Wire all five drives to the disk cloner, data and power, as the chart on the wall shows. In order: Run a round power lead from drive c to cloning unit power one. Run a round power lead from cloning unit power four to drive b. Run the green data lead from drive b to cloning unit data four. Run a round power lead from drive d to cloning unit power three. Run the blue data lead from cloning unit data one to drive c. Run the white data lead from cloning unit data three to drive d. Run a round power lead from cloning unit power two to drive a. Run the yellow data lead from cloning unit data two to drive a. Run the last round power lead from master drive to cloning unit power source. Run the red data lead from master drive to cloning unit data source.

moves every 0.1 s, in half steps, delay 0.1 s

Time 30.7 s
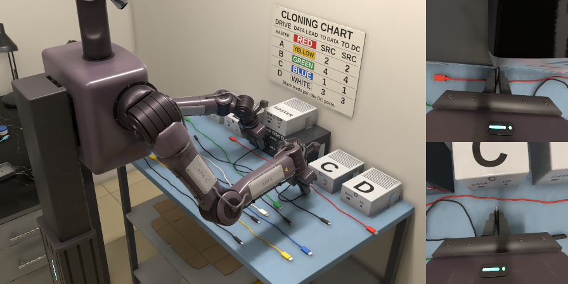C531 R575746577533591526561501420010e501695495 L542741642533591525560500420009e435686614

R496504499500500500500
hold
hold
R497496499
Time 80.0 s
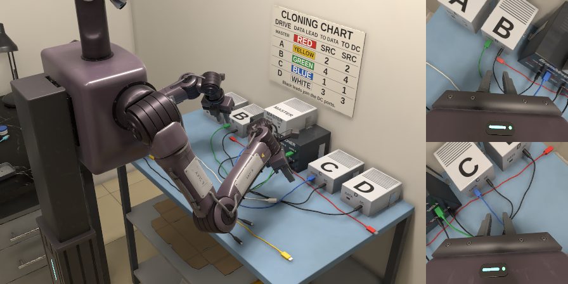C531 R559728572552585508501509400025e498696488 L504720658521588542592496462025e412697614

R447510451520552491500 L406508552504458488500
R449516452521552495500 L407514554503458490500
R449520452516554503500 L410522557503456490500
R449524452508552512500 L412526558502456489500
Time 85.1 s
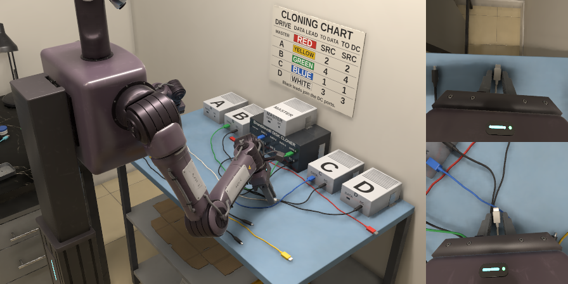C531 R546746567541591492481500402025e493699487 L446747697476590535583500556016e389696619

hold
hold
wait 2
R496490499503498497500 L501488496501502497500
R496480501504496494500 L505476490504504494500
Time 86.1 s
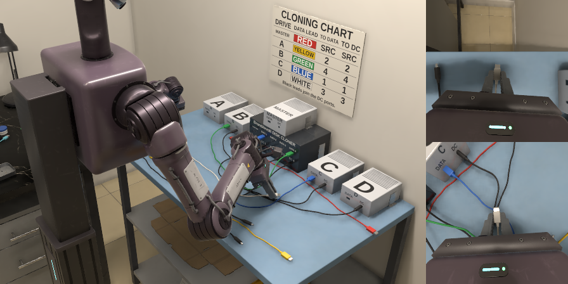C531 R547740567548588499487506401015e495697482 L450740693486590542586490549015e385697615

R579482472496464499500e499498498 L577466435513532493500
R592488467491462503500e506500517 L585474428508534499500
R601488469490460508500e515498537 L590476426507536502500
R601488473491460510500e531492551 L589476426506536504500
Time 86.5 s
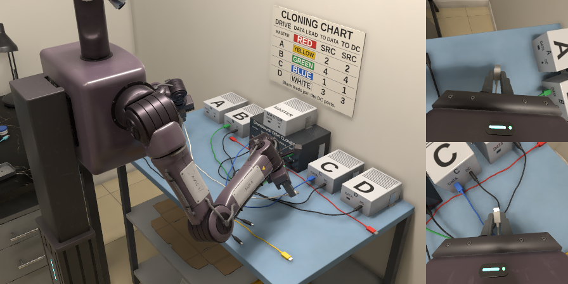C531 R563736562548587510513504401015e496696480 L466732679502585552595481527015e382696616

R600484477491460512500e555476559 L587476427502534506500
R596484483490460514500 L588478424499534509500
R586494491493464511500 L590478426499536509500
R573508496498468505500 L591480428499536509500
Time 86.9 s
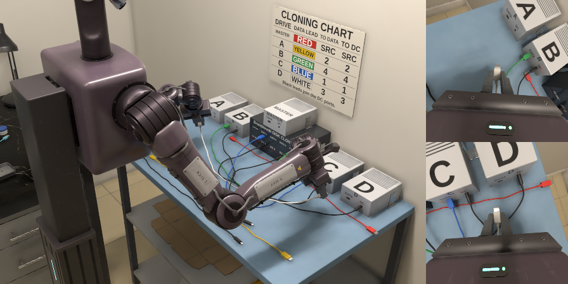C531 R586733557535592516543500410015e506692492 L486728663512585552599486500015e391696620

R552522498499478503500 L590482430499536509500
R532530501500486500500 L590486430497536510500
R516530503499492498500 L592488431495534510500
R507522502499496498500 L595488433495534510500
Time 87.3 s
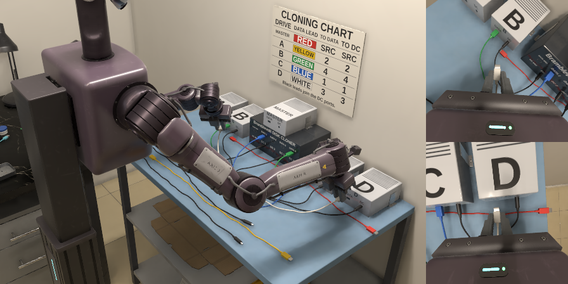C531 R599738557528594521559501419015e517683495 L506724647519586547596494473015e407696618

L593490433496536508500e595478475
L593490433496536508500e591470474
R496498499 L593488433494536506500e586464472
L589490435495536504500e581460476
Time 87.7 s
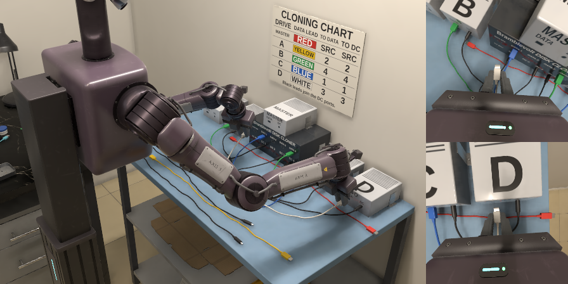C531 R600741557528593522561500421015e517682495 L528722632524589539586500449015e427692612

L583500445496534501500
L574514457498532501500
L555526474499526498500
L535534490499520498500
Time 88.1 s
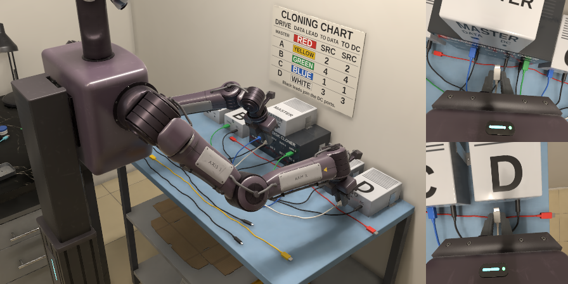C531 R600741557528593521561500420015e517682495 L547723620529591530570501428015e442683608

L517532500499514498500
L506522504499508498500
L498512507
hold
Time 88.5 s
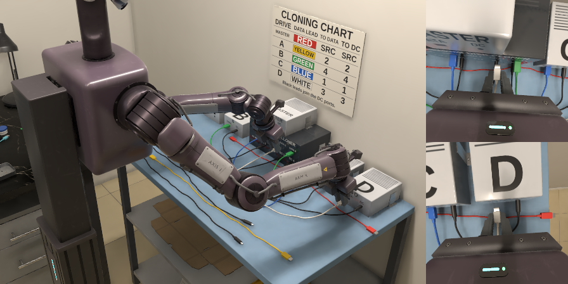C531 R600741557528594521561500420015e517683495 L553730619533591526561500421015e445680608

hold
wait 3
R494496502 L494498500
R492496503
hold
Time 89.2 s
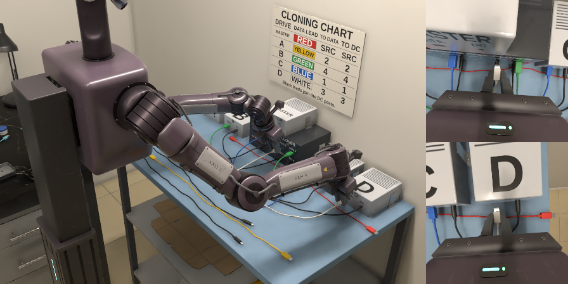C531 R600741558528593521560500420015e517683495 L553730619533591526561500421015e445680608

hold
hold
R504496505 L502498506
R510496509 L508496510500502500500
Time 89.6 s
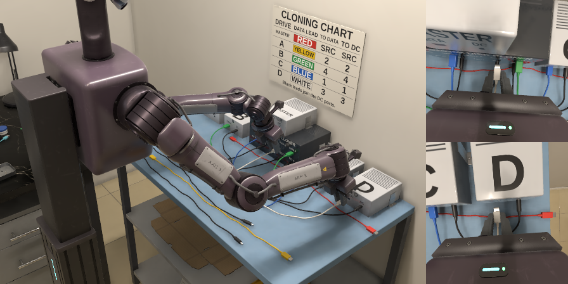C531 R600741558528594521561500420015e517683495 L553730619533591526561500421015e445680608

R510496511 L510496511
R510496511 L510498511
R510496511 L510498511
R513496512 L511498513
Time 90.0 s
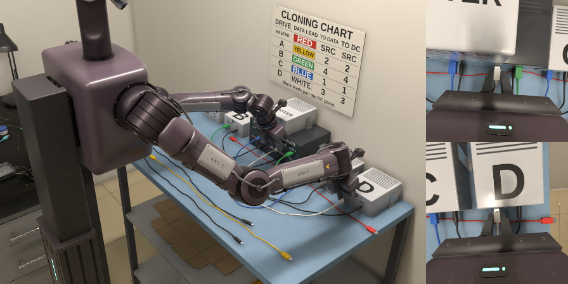C531 R602741560528594521561500420015e519680498 L555730621533591525560500420015e447677609

R515496514 L515498514
R518496515 L516498516
L516498516
R512496511
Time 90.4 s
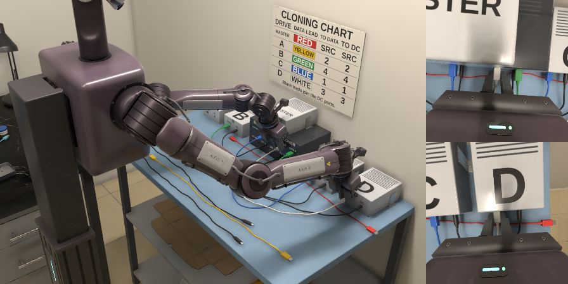C531 R604741561527594520561500421015e521677501 L557730622532591525560501420015e451674608

hold
hold
R501496504 L501498504
R496496499503500497510 L496500499501498496510
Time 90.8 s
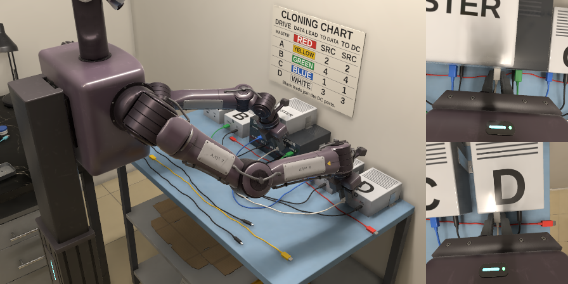C531 R604741561527594520561500421015e521677501 L557730622532591525560501420015e451673608

R495496498503500497500 L495498498
L496498499501500497500
hold
hold
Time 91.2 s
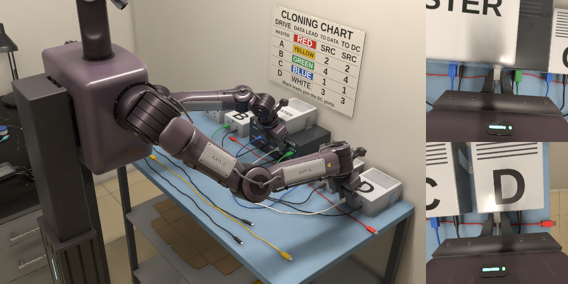C531 R604741561528594522561500421023e520679499 L557730622533591525560500420015e449676608

hold
L496498499
R496496499
R495494498 L494496500
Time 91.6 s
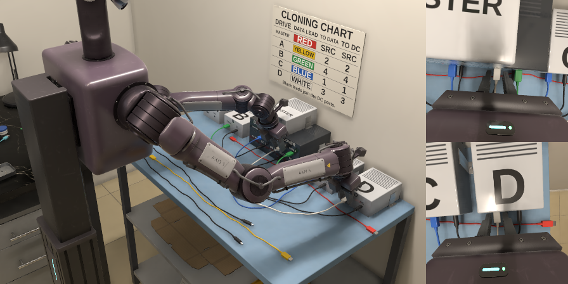C531 R604741561528593522561500421025e520679499 L557730622534591525561500420025e449676609

R492484496 L491486499
R485474495500502500500 L486474496
R468462488500508500500 L470464498500494500500
R449454482499516498500 L450460503500488500500
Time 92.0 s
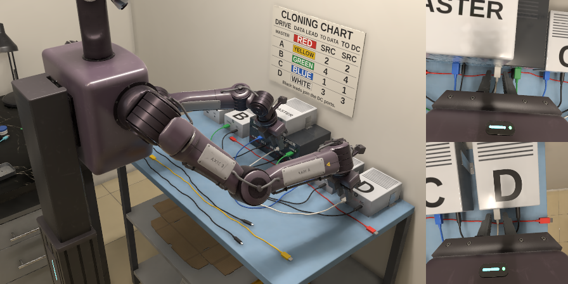C531 R602737560529593521560500420025e519680498 L555727622534591526561500421025e447677609

R424458478502528495500 L425466516500480500500
R405466472505538490500 L406476527500472500500
R396478469511546483500e414558437 L395488533503466497500
R391486468518550479500e417536396 L392496536506464492500
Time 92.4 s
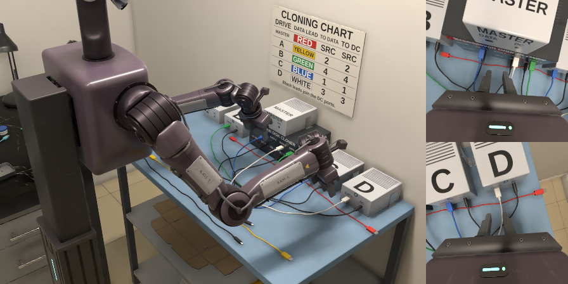C531 R585729554539591516539500408025e507691492 L538720626529590531574499432025e437687609

R387492468524552479500e434504362 L389500539508462487500
R384496471529552479497e472462349 L387500540509462484500
R379506475525552487500 L385502541507462485500
R379514475518550498500 L386502542507462483500
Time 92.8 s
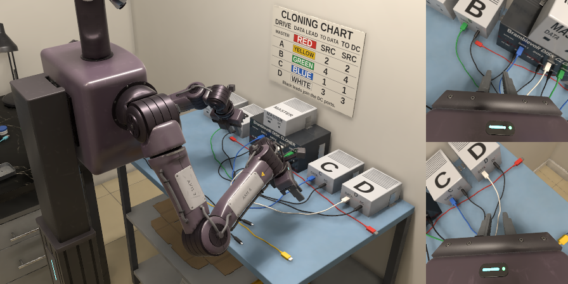C531 R561728548558580512502514401025e493693464 L514720634528585545589494455025e415695614

R385520475513550506500 L388502544507462483500
R388524476508552512500 L388504544504462482497
R397524479503548514500 L388508544500464483497
R409520481500540513500 L388510544499464485500
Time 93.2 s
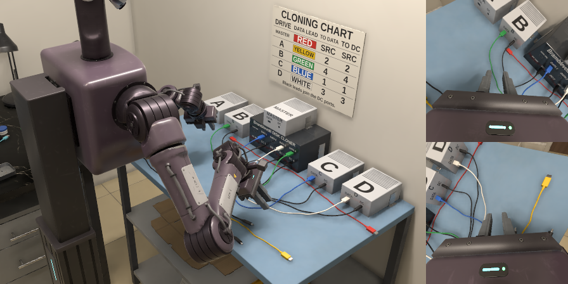C531 R536732542556583497463522410022e495686454 L490721643525580555597482482025e391694623

R434516487501528510500 L390516543497464491500
R459510491500518506500 L393520544494464494500
R481504494 L393524546492462494500
R493502498501502502500 L393524546492462494500
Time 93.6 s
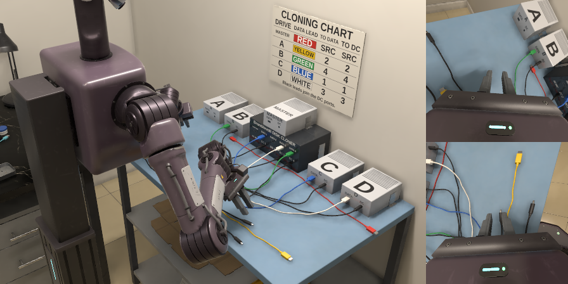C531 R523735540550586487445519418022e492689456 L466724654516580557596474509022e369689622

L393524546492464494500
L393524546492464494500
L395524545490464497500
L395524545488464502500
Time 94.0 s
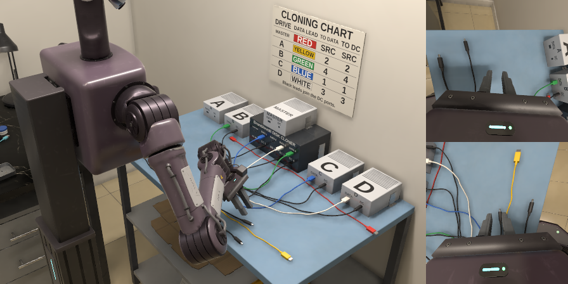C531 R523735540549586487445519419022e492689456 L442730664504584554589472537022e356690607

L405524542487466505500
L417522536489472504500
L441514525491480505500e529520473
L462508513495486504500
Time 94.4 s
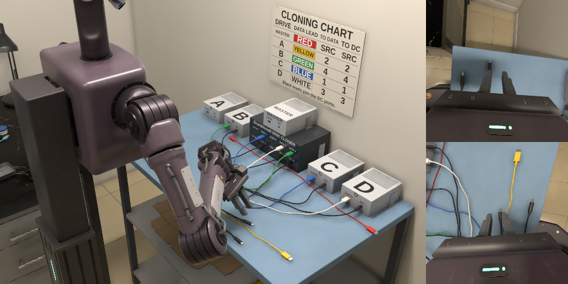C531 R523736540549586487445519419022e492689457 L423735673490588546578478559022e358696591

R499498498 L483504506
L494502500498498501500
hold
hold
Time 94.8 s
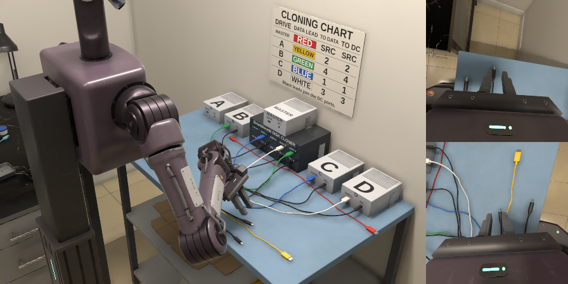C531 R523735540549586487445519419022e492689457 L419736675487589543575480563022e361697589

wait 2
R499500498 L501498497
R501502497
L501498497
hold
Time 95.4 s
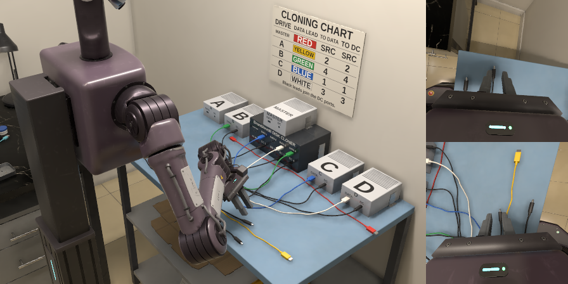C531 R524736540549586487445519419022e492689456 L420736674487589543575480563022e361697589

hold
R500510500495502504500 L499510498498500505500
R500522500491502510500 L499522498493500511500
R498532501489500517500 L500534500488500515500
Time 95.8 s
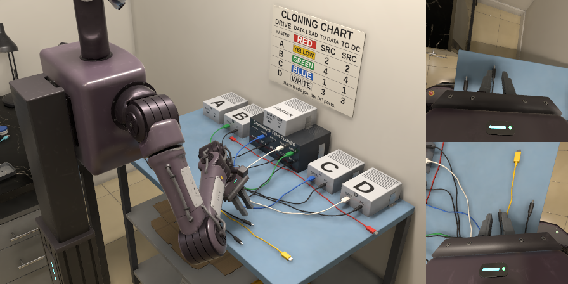C531 R524737540548587486444517419022e491690458 L420737674486589543576482563022e361697591

R498540501486500520500 L499540498485500518500
R498534501488500515500 L499534498488500515500
R499522498493500509500 L499522498493500509500
R499514496 L499514496496500506500
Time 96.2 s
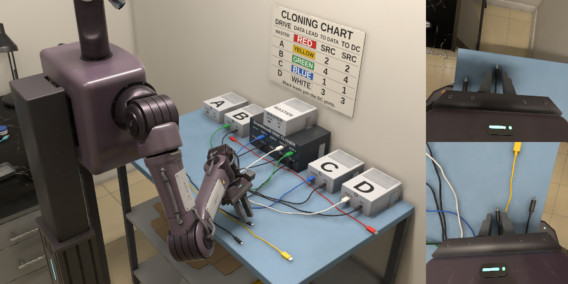C531 R524745540537590477443503418022e484696464 L420745674475591534577497564022e365698597

R499510496 L499508496
R499504498500500500500
hold
hold
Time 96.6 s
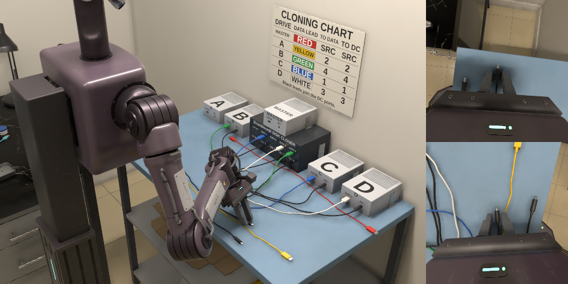C531 R524747540535591476443500418022e483697465 L420747674473591533577500564022e366698598

R499502498500500500478 L499500498500500500478
hold
L499498498
hold
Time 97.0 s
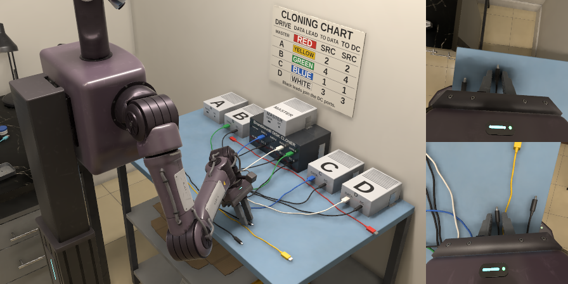C531 R524747540535590475443500418022e483697466 L420747674473591532577500564022e366698598

hold
hold
hold
hold
R498494501503498497500 L501490496501502497500
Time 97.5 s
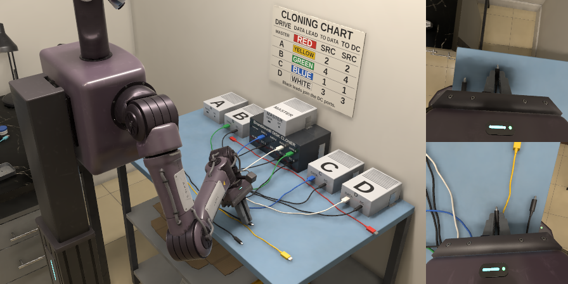C531 R523747540535590475443499418009e483697466 L420747674473591532577500564009e366698598

R496482506506496494500e504496492 L506478494504506494500
R496464518510490486500 L514466493509512488500
R497450533515484478500 L525460493514518485500
R502444554517476475500 L541462502516530486500
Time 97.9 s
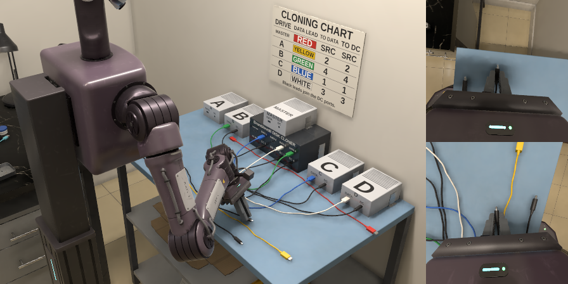C531 R523743542541589480446506416010e486696464 L422743674479591537580495560009e364698595

R509446573514468474500 L558468515516542490500
R517448590507464478500 L576480528513550495500
R521454601501460485500 L587492537511554500500
R521458607494460489500 L588494539510556503500e531500551
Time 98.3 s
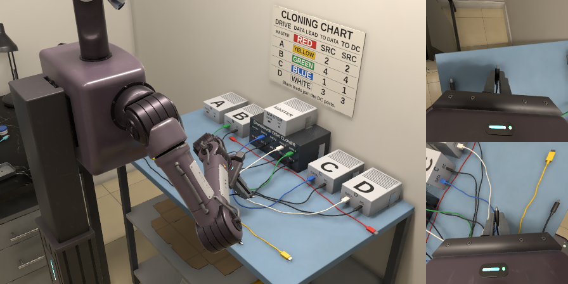C531 R525731557559581500469523408010e502689469 L434736676498587550593483533009e362696598

R523460607491460493500 L587492537510556503500e535498551
R523466607489458498500 L587490535506556506500e550504546
R525474606485458501500 L588488533503556509500e568508544
R527486607484460508500 L590486532500554513500e588508545
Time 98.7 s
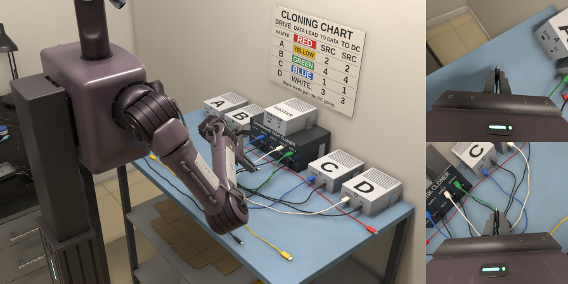C531 R530723582561578513500517401010e505692486 L454735685517584552599486491009e370696608

R528494611481460513500 L590488532497554516500
R528498611481458517500 L588488533494556519500
R528500609481458517500 L585488531491554518500
R524508598486460515500 L576498528494550513500
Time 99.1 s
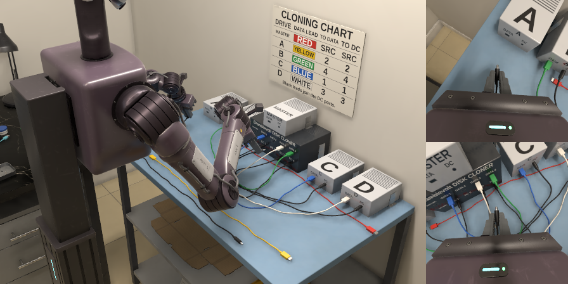C531 R537721606549585519530504405010e500694511 L474733693526587541587497451009e391696619

R521518584491466512500 L565512522496544508500
R519538559496474506500e530450549 L544524516497534503500
R517556536501480502500 L528534513500524500500
R516564516502486499500 L513532508502514499500
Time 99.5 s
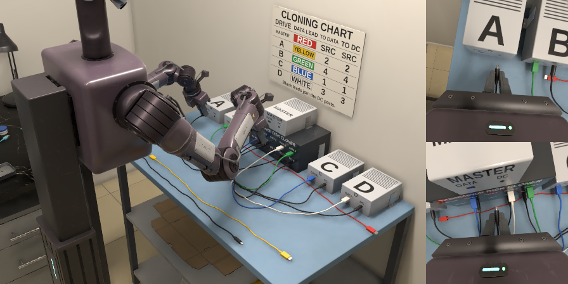C531 R542726626536591522554500416010e502684529 L488736699531591527566500425009e405688630

R512562504502492499500 L505522502502506499500
R510548499502496499500 L500508500
R508530497
R503512497500498500500
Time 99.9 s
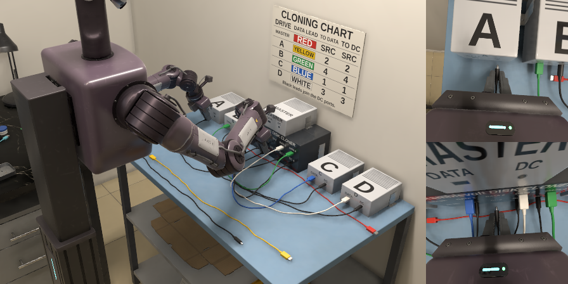C531 R544739629534591525560500420010e505681529 L491742701534591526561500420009e406687631

L499498496
hold
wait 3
R498498494 L501496496
L500496494
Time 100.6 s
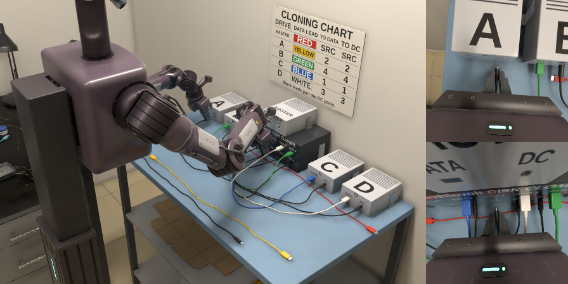C531 R545741629534591525561500421010e505681530 L490742701534591526561500421009e406687631

hold
hold
hold
R505498502 L505498502
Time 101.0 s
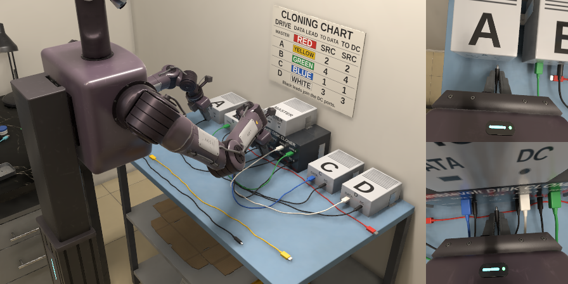C531 R545741629534591525561500421010e505681529 L491742700534591526561500421009e406687631

R511496507 L511498507
R513496508 L514498510
R513498508 L513498508
R513498508 L513494508
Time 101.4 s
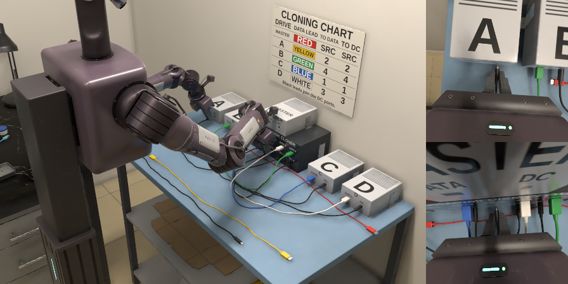C531 R547741631533591525561500421010e505679532 L493742702533591526561500421009e408685632

R515498507 L514496510
R519498510 L519496512
R519498512 L519496512501500497500
R519498512 L517496513
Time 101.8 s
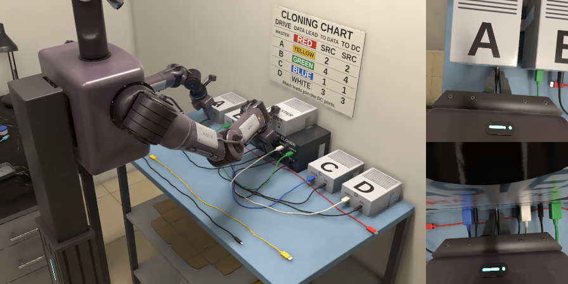C531 R548740632532591524561499421010e505676535 L494742703532591525560500420009e412683634

L517496511
hold
hold
R504498501 L504496501
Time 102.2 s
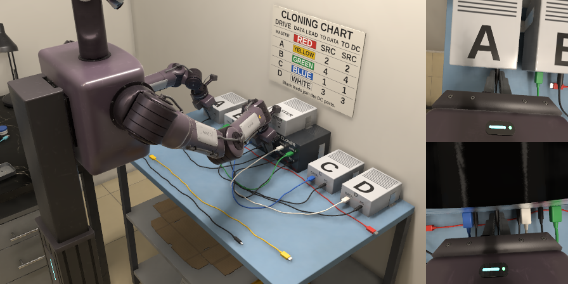C531 R549741632532592524561499421010e505675537 L495742704532591524560500420009e413682635

R499498496505502496512 L499496496503500497512
R498498494 L498496494
R498498494 L499496496
R499498496502500499500 L499496496501500497500
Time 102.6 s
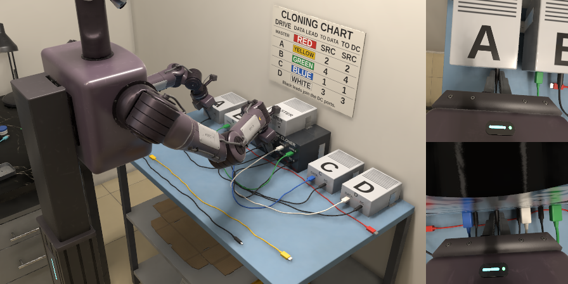C531 R549741632533591525560500420014e506677534 L495742704533591525560500420010e411683634

hold
R498496494
R498494494
R495486493 L495486493
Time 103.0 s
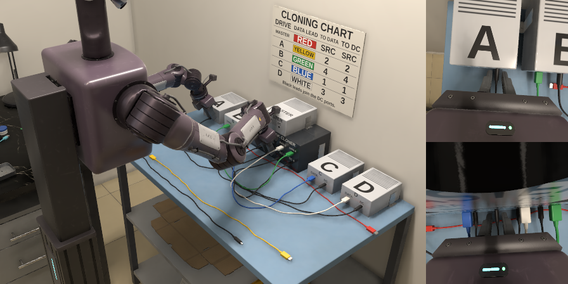C531 R549740632534591526561500420022e506678533 L495742704534591525560500420021e411684634

R491472493 L492474490500498500500
R485452486 L483460481500494500500
R481434477500502500500 L474454469500488500500
R480430460500508500500 L462456452500476500500
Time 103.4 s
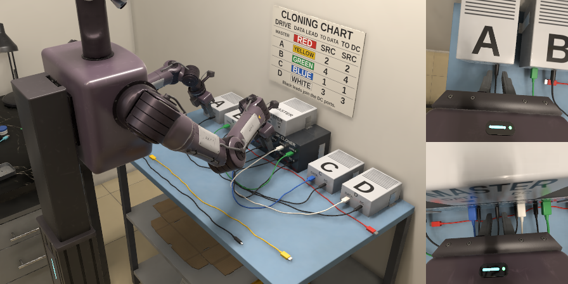C531 R547733630534591526560500420022e505679531 L492736701533591527563500422021e409685632

R482438443500514500500e484526480 L451464439501466497500
R491458420502522499500 L444478431505456490500
R498476405503530497500 L441488428510450481500
R501492394506536492500 L439490424511448477500
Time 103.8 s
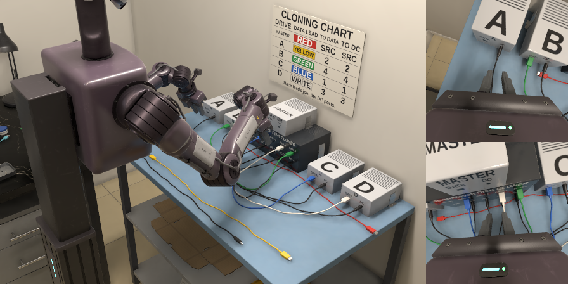C531 R544721617538590523550501413022e502687524 L481729689529588538582498443021e400695621

R501498387511540488500 L440490421510448475503
R502502385515540488500 L440492421508448474500
R503502387515538488500 L440496421506450475500
R503500389515538488500 L442502421497450480500
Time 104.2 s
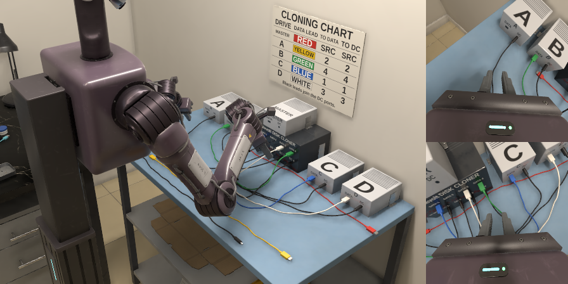C531 R544721592551584518523507403022e498696503 L468727672526579555596483478021e372695613

R503502389516538490500 L442510421491450486500
R503506389516538492500 L442514421488450491500
R503508389515536495503 L440518421487448494500
R506512390513536500500 L440520421484448497500
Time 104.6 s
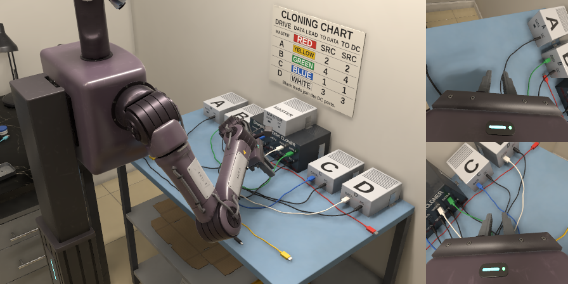C531 R545721568561579512495518402022e501693478 L455730655513581557595473517024e358685619

R506518390510538505500 L441520423483448500500e500512481
R506524390509538507500e453492434 L448518429484452502500e501520472
R506526392508536506500e448490438 L455516439486460503500
R506526392508536506500e445488441 L470512456490472501500
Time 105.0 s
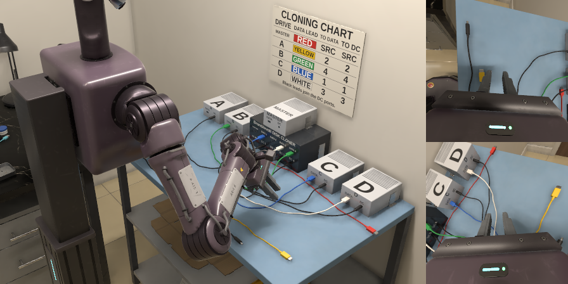C531 R546726544560580501468526409025e494690459 L443734639493587548582477553024e356684618

R506526392507538508500e435492449 L480506473494482502500
R505524394504538511500e418506472
R506524396502536512500e408520497 L497500497498498501500
R505522405500534513500
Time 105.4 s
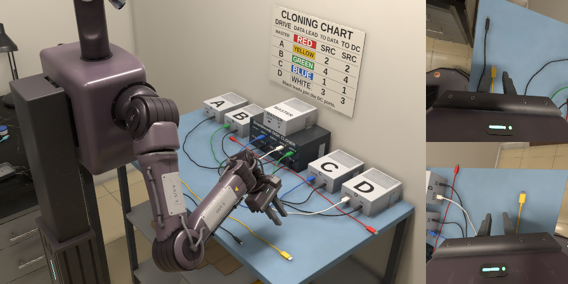C531 R548732521553584489442527423025e478689449 L439735634487589544575480563024e356686616

R503520418498528511500
R501514442497520510500
R500508464498512507500
R500502483499506503500
